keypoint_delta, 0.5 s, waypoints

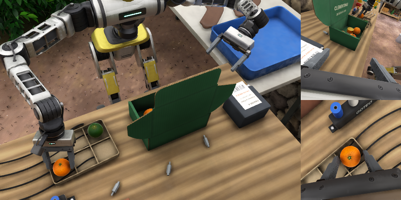R -272 819 352, 1 93 -37, -100 0 -3, 63. L 281 728 739, -67 45 -59, -67 -1 74, 110. Camera 1724, 1 80 60, 100 -2 0

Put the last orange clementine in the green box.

R501506498495499499504499499 L500500500
